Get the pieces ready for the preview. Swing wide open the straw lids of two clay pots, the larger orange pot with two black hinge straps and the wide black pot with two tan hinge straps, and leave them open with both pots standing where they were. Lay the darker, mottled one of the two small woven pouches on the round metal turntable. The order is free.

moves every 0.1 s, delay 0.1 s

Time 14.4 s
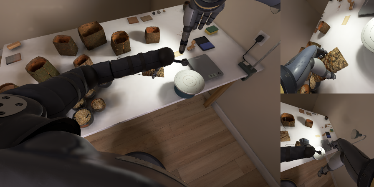C560 R533562333500600500540500592096t515488623i521606624m504606625r487607622l472604602e598524279 L521643370479598501494500400076t515502625i520409628m504412626r487412621l473410609e451599323

L552502494500515499500e535495498
L552502494500516500500e536494497
L552502494500516500500e537493495
L553502494500515499500e538491493
L551507494500515499500e538490491
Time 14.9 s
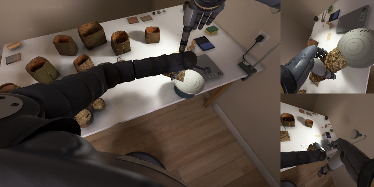C560 R533562333500600500540500592096t515488623i521606624m504606625r487607622l472604602e598524279 L550645368480598507465499406076t515502625i520409628m504412626r487412621l473410609e472595322

L548513493500515499500e537486491
L538519495500511499500e534484492
L525525497e529487490
L512524499e521494490
L504518500501500499500e511498493
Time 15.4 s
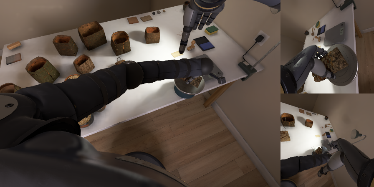C560 R533562333500600500540500592096t515488623i521606624m504606625r487607622l472604602e598524279 L573653365482598511446499416076t515502625i520409628m504412626r487412621l473410609e492588317

L500510501e504500497
L499503500
hold
hold
L500501500t499488502m500511499r500501500
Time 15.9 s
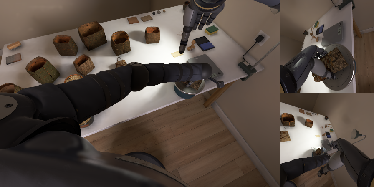C560 R533562333500600500540500592096t515488623i521606624m504606625r487607622l472604602e598524279 L574658365483598512446500416076t515502625i520409628m504412626r487412621l473410609e495588315

Lt499495501m500505500
L500500500t500501500m500499500r500499500
L500499500t500501500i500498500m500498500r500498500l500498499
L500497500t500502500i500496500m500497500r500496500l500497499
L500494500t500503499m500496500r500495500l500496498
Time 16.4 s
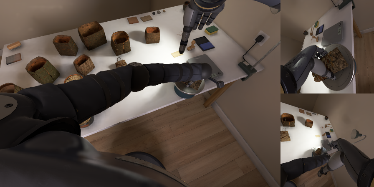C560 R533562333500600500540500592096t515488623i521606624m504606625r487607622l472604602e598524279 L574658365483598512446500416081t515505625i521407628m504410626r487411622l473409608e495588315

L499486500t500504499i500494499m500490500r500490500l500491496
L500477500t500504499i500492498m500487499r500490500e493489513
L500468500i500493498r500492500e493482517
L499464500i500495499r500494500l499494497e493482516
L500467500t500501500
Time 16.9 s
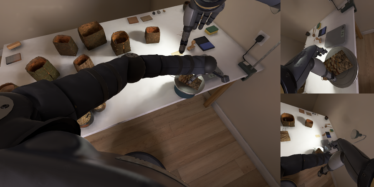C560 R533562333500600500540500592096t515488623i521606624m504606625r487607622l472604602e598524279 L574647365483598512446501416096t515509624i521400626m504397625r487398622l473401605e492583320

L500473500i500497499
L500485500
L500495500
Lt500501500
hold
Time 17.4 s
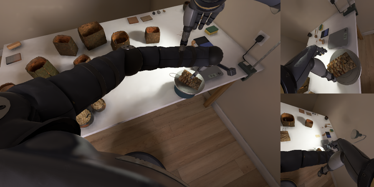C560 R533562333500600500540500592096t515488623i521606624m504606625r487607622l472604602e598524279 L574637365483598512446500416096t515510624i521396625m504396625r487395622l472397603e490578324

hold
Li500499500m500506500r500501500
Li498499499m500532494r500520500l501508504
Lt501501500i496499499m501554473r501551486l503536505
Lt500502500i495498499m502550455r502558460l507560486
Li498496498m499528461r503541448l506553460
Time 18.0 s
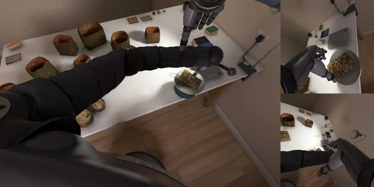C560 R533562333500600500540500592096t515488623i521606624m504606625r487607622l472604602e598524279 L574637365483598512446500416076t515511623i519400626m507440609r488433616l474421610e490578324

Lm500509480r502515464l505526455
Lt500501500i498497499m501501495
Lm501500495l500499489
Lt500498501i498501500m501500495r500499495
L491500501t500485502i499511501l500499497
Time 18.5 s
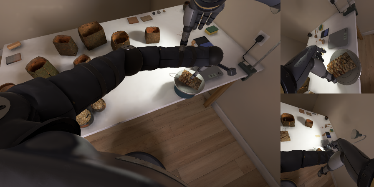C560 R533562333500600500540500592096t515488623i521606624m504606625r487607622l472604602e598524279 L574637365483598512446500416071t515513623i515396624m506456577r490461570l479461562e490578324

L477500502499501500500t500489501i500512501l500500498
L463500503499502499500t500489500i500510498
L453500504498503498500t500493496i500509490e447504520
L447500505t500490490i501512482e443501517
L446499505498502499500t501487483i501511485e442500512
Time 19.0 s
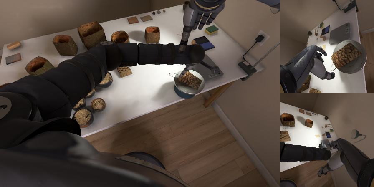C560 R533562333500600500540500592096t515488623i521606624m504606625r487607622l472604602e598524279 L557637367485598511443500418044t515495623i515415620m506456575r490460566l479461559e473580331

L447500504498503499500i502510492e442499507
L448500504498503499500t501489491i501510498e443498503
L447500504498503499500t501490497i502512500e444496499
L446500504498503498500t501489499i500505500e445493496
L447500505498503498500t501491500i501505500
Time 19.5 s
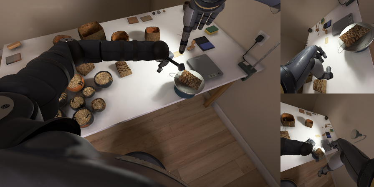C560 R533562333500600500540500592096t515488623i521606624m504606625r487607622l472604602e598524279 L527637369488599509439499421018t517478607i517433608m506456575r490460566l479461559e441580334

L447500505498503499500i500503500
L447499504499503499500t500496500
L447500504499502499500t500503499i501504499m500500499
L447500504498502499500t500501500i500501500
L448500505498503498500t500500499i500503499e458480480
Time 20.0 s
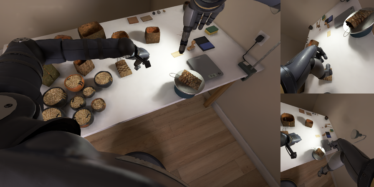C560 R533562333500600500540500592096t515488623i521606624m504606625r487607622l472604602e598524279 L498637371491599507435499424009t517471606i518438608m506457574r490460566l479461559e412574327

L448500505498503498500t501494498i501505497m500500498r500500498l500499498
L447500505498503499500t500499499i500501499m500500501r499500500l500499500
L447500504498503499500t500499501i500497501r500500501l500500501
L447500504499502498500i499496502r500500501
L447500505499502498500
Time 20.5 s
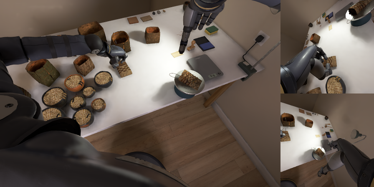C560 R533562333500600500540500592096t515488623i521606624m504606625r487607622l472604602e598524279 L468637374495600504431499428006t518469606i518438607m507457574r490460566l479461560e392564315

L447500505498503499500
L447502505498503499500
L449507504498503498500
L456520503499503498500
L468534503499503499500
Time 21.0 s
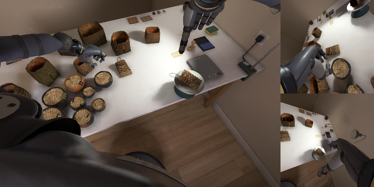C560 R533562333500600500540500592096t515488623i521606624m504606625r487607622l472604602e598524279 L440639376498600502427500431007t517469607i518437608m507457575r490460566l479461560e381556303

L481541502499503499500
L493540501499502499500
L499533500
L501522499
L501512499
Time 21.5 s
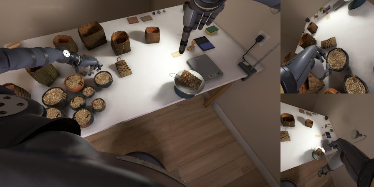C560 R533562333500600500540500592096t515488623i521606624m504606625r487607622l472604602e598524278 L432659376500600500425500434007t517469607i518437608m507457575r490460566l479461560e384564305

L500505499
L500501500
hold
hold
L500510499e504503505
L500519499500501500500
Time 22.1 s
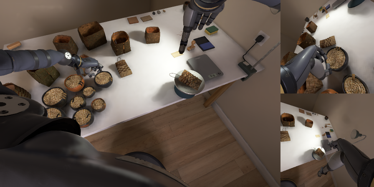C560 R533562333500600500540500592096t515488623i521606624m504606625r487607622l472604602e598524279 L432662377500600500425500434007t517469607i518437608m507457575r490460566l479461560e385566306

L500521500
L500521500
L500516500
L500511499
L500505500
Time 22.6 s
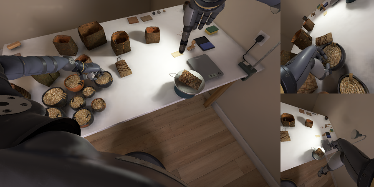C560 R533562333500600500540500592096t515488623i521606624m504606625r487607622l472604602e598524279 L432672376500600500424500435007t517469607i518437608m507457575r490460566l479461560e389572308

hold
hold
hold
Lt500495500i500504501
hold
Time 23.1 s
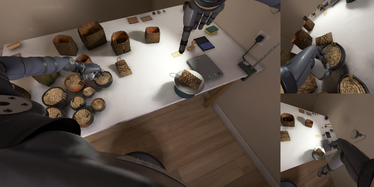C560 R533562333500600500540500592096t515488623i521606624m504606625r487607622l472604602e598524279 L432673377500600500424500435006t517469606i518438607m507457575r490460566l479461560e389573308

Li500504501
Lt500501500i500505500
Lt500503500
Li500505500
Li500504501
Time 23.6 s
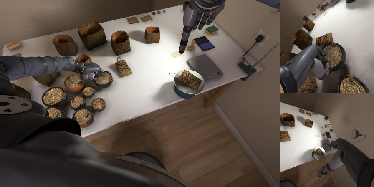C560 R533562333500600500540500592096t515488623i521606624m504606625r487607622l472604602e598524279 L433672377500600500424500434001t517467606i519444607m507457575r490460566l479461560e389573308

Li500504501
Li500500501
Lt500496499i500501499m500500499r500500499l500500499
Lt501494498i501503498m500500497r500500497l501500497
Lt501493497i501505497
Lm500500497r500500497l501499497
Li500504498m500500497r500500497l501500497
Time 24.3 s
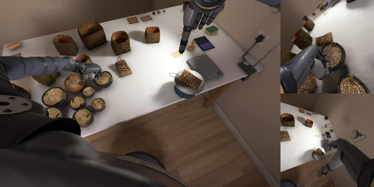C560 R533562333500600500540500592096t515488623i521606624m504606625r487607622l472604602e598524279 L432673377500600500424500434000t518465606i519447606m507456572r490460563l479461557e389573308

Li501504499m500500497
Lm500500497r500500497l500500498
Lm500500497r500500497l500500498
L501500498499500502500
L501495499498500505500t500495498i500505498m500500497r500499498l500499498
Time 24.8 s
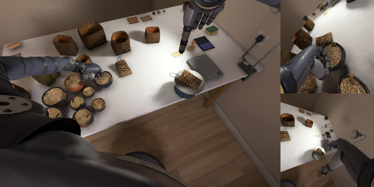C560 R533562333500600500540500592096t515488623i521606624m504606625r487607622l472604602e598524279 L432673377500600500424500434000t518465606i520447607m507456567r490460559l479460554e389573308

L502490500497499507500t500496499i500504499
L503486500496497509500
L504485499495496511500m500499501r499499501l500500501
L505483500495495513500
L507483500496494515500m500500502
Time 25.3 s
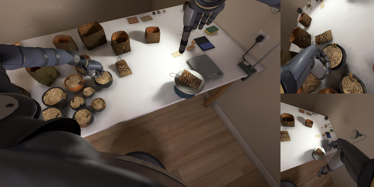C560 R533562333500600500540500592096t515488623i521606624m504606625r487607622l472604602e598524279 L433666376483598493429483432000t518465606i519448608m507456565r490459558l478459553e390565313

L509483500497493515500l500500501e509489512
L511484499497492514500e510493511
L513485499498492514500e513496513
L514487498499492514500e515499514
L515487499500491514500
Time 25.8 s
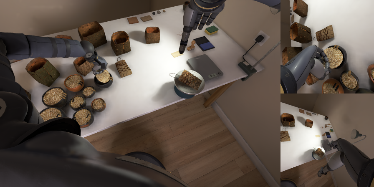C560 R533562333500600500540500592096t515488623i521606624m504606625r487607622l472604602e598524279 L438657375459590484446462425000t517465606i519448608m507456567r490459559l478459554e395560319

L516489498500491513500
L518491497501492513500
L519492497502492513500t501494498i501506496m500500499l501500499
L519494497503492512500i501507495m500499498r500499499
L519497497504492512500t501493497r500499498l501499498
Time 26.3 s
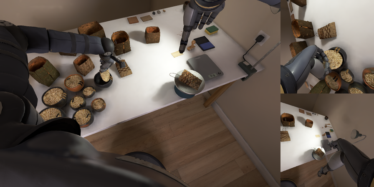C560 R533562333500600500540500592096t515488623i521606624m504606625r487607622l472604602e598524279 L447651374442578478470454417000t517464606i519447608m507456566r490458559l478459553e406561327

L520499497505493512500i502508495m500499498r500499498
L520501496504493512500
L519503497504493512500
L519505497504494512500
L519507497504494512500t500494498m500500499r500499499l500500499
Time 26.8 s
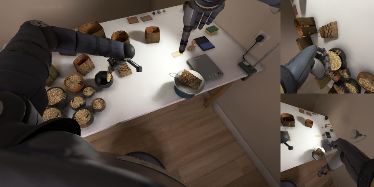C560 R533562333500600500540500592096t515488623i521606624m504606625r487607622l472604602e598524279 L457651372429565475492457410000t518464606i522448608m507455564r490458557l479458552e424566335

L516507497503495510500t500497499i499504497r500500499
L511506498t501500500i499500500m500500501r500501500l500500501
L507505498503502500500t500502500i500498500m500500501r500500501l500500501e508500501
L505504497508506498500t500504501i501497500
L508500497512509497500t500505500i501496500
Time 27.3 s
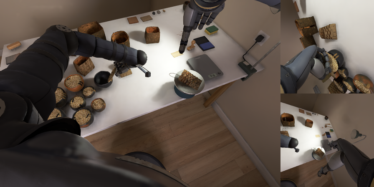C560 R533562333500600500540500592096t515488623i521606624m504606625r487607622l472604602e598525279 L463654371423559477500463407000t518465606i522447609m507455564r490458557l478458552e437571337

L512497496513511497500t500506501i500490500m500501503r500500502l500500501
L511496497510510498500t500502500i498492500m500501505l501503503
L505498498i497494500m499500506r500503504l501502504
R500500500 L501499500501501500500m499500506r500501504l500501502
Lm500501505l500500502
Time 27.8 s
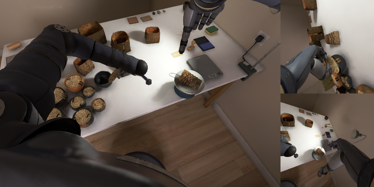C560 R533562333500600500540500592096t515488623i521606624m504606625r487607622l472604602e598524279 L468653371423564498485478404008t518469607i520437609m506456570r490459561l479461555e436570337

Li498500499m500501503r500500502l500500502
L501493499500499499500r500500502
L504481499501497496500r500500502l501500502
L497471500503494493500r500500502
L480469500504492490500l500500502
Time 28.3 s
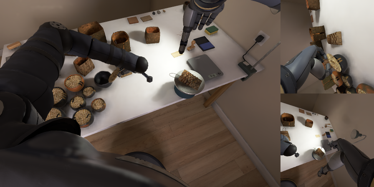C560 R533562333500600500540500592096t515488623i521606624m504606625r487607622l472604602e598524279 L469648370426567497487481403007t518469607i518437608m506457574r490459564l479461558e434568337

L464475501504491488500r500501501e452480489
L453487502504491488500l500500501e449484483
L449496502504491488500e448488477
L448498503505491488500
L449499503505491488500
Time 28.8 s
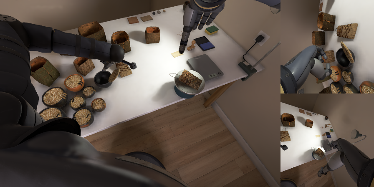C560 R533562333500600500540500592096t515488623i521606624m504606625r487607622l472604602e598524279 L447640371444583492500490400007t518469607i518437608m506457574r490460566l478461560e409559329

L449499502504491488500
L448499503505491488500
L447499503505490488500
L448499502505490488500
L448499502505491488500
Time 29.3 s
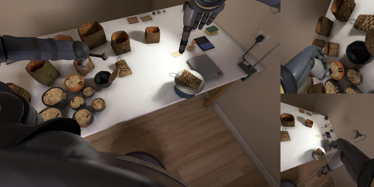C560 R533562333500600500540500592096t515488623i521606624m504606625r487607622l472604602e598524279 L419639373466594492517497402007t518469607i518437608m506457574r490460566l478461560e386554310

L449501503505491488500
L449504503504491488500
L454514502505491488500
L463527501505491488500
L476535501504492490500
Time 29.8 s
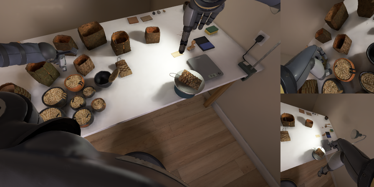C560 R533562333500600500540500592096t515488623i521606624m504606625r487607622l472604602e598524279 L393644374490599497534500406007t518469607i518437608m506457574r490460566l478461560e375550294

L489536501503495493500
L497530500502497496500
L500520499
L501511499
L501505499
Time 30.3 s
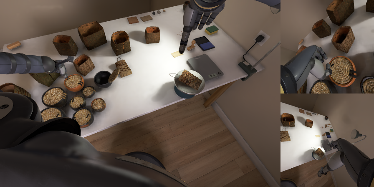C560 R533562333500600500540500592096t515488623i521606624m504606625r487607622l472604602e598524279 L388660374500600500541500409007t518469607i518437608m506457574r490460566l478461560e378554298

L500502500
hold
hold
hold
L500509500
L499518501e508506512
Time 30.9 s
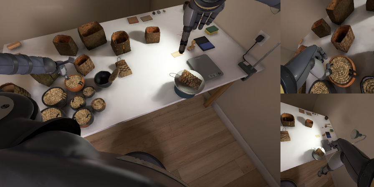C560 R533562333500600500540500592096t515488623i521606624m504606625r487607622l472604602e598524279 L388661374500600500541500409007t518469607i518437608m506457574r490460566l478461560e379555300

L498522501e510508514
L499520502e509509511
L499517499500500500500e507509508
L500510499
L500505499
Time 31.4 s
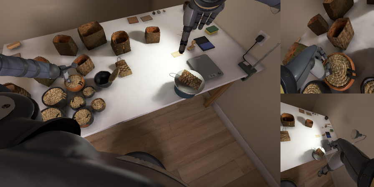C560 R533562333500600500540500592096t515488623i521606624m504606625r487607622l472604602e598524279 L388671375500600500540500409007t518469607i518437607m506457574r490460566l478461560e383559305

hold
Li500500502
hold
hold
Li500501502
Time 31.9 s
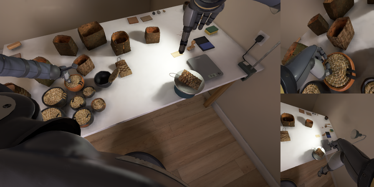C560 R533562333500600500540500592096t515488623i521606624m504606625r487607622l472604602e598524279 L387672375500600501541501409007t518469606i518437607m506457574r490460566l478461560e383560306

L501503499t499500500
L501502499
L501502499t500495500i500505501
hold
L501502498i500505500
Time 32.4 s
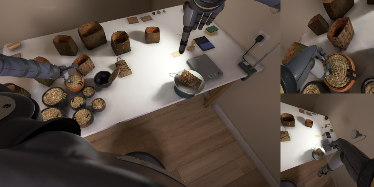C560 R533562333500600500540500592096t515488623i521606624m504606625r487607622l472604602e598524279 L388671375500600501541501409004t517467607i518439608m506457574r490460566l478461560e383560306

Lt500502500i501505500
Li501505500
Li501505500
Li500504500
Lt501498499i500501499
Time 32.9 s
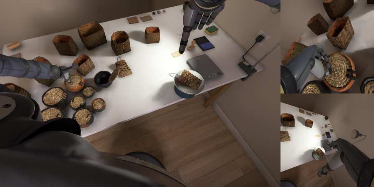C560 R533562333500600500540500592096t515488623i521606624m504606625r487607622l472604602e598524279 L388672375500600500541500409001t517468606i519447607m506457574r490460566l478461560e383560306

Lt500495498i500502498m500500498r500500498l501500498
Lt501492497i501504497m500500497r500500497
Lm500500497l501500497
Lt500497499i500503500m500500497r500500497
Lt500497499i500503499m500500497r500500497l500500498
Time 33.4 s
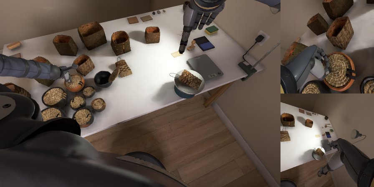C560 R533562333500600500540500592096t515488623i521606624m504606625r487607622l472604602e598524279 L388672375500600500540500409000t518465606i520448606m506457571r490460563l479461557e383560306

Lt500495498i500504498m500500497l500500498
Li501504498m500500497r500500497l500500498
L499499500501500501500
L499495500505500502500t500494498i501505498m500500497r500499498l501499498
L500490500508501503500
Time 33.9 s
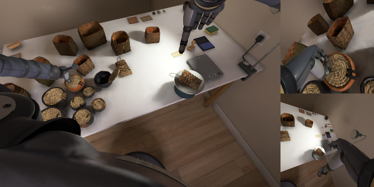C560 R533562333500600500540500592096t515488623i521606624m504606625r487607622l472604602e598524279 L388671375499600502540502409000t518465606i520448607m506457566r490460559l479461554e383560306

L502486498510502504500t501493497i501506497m500499498r500499498l500499498
L504484498511503506500
L505483497512504507500
L507483497513505507500m500499499r499499499l500499499
L509483496514507507500
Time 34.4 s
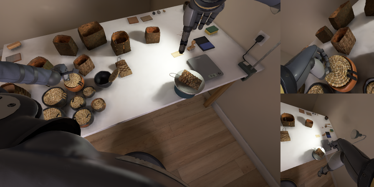C560 R533562333500600500540500592096t515488623i521606624m504606625r487607622l472604602e598524279 L389663375489597522534525409000t518464607i520448608m506456564r490459557l479459552e380558301

L510483495513508507500
L511484495511508508500m500500499r500498499
L513486494510509508500
L515488494510510508500
L516489494509510509500
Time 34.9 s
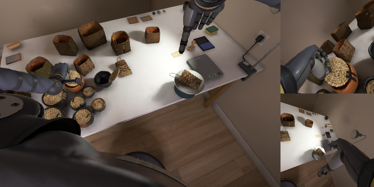C560 R533562333500600500540500592096t515488623i521606624m504606625r487607622l472604602e598524279 L395654373481587546514549414000t518464607i520448608m506455563r490457556l478458551e378557298

L517491494508511509500
L517493493507511509500t500495498i500504498m500500501r500500501
L518495493505511509500m500501502r500501502l500500501
L519496493504512510500m500501503l501501502
L518498493503512510500
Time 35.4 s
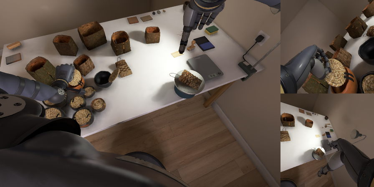C560 R533562333500600500540500592096t515488623i521606624m504606625r487607622l472604602e598524279 L404649370478576561487560421000t518464607i519448608m506456564r490457557l478459552e378558298

L518500493502511510500i501504497m500500502r500501502l501501502
L519502493502511510500
L519505493502511511500
L518507493500511511500
L515507494499509509500t500498499i500503499
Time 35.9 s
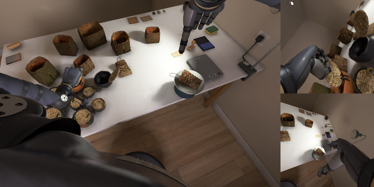C560 R533562333500600500540500592096t515488623i521606624m504606625r487607622l472604602e598524279 L415650366477569569459557429000t518464607i520448608m506456566r490459559l479460554e379560300

L510506496t500499500i500501500e505503507
L507505498498499502500t500502500i500499500
L506504500493495502500t500503500i500497500
L509501499489491503500t501505501i500496500
L513496498488488504500t500507500i499490500m500500502r500500502l500500502
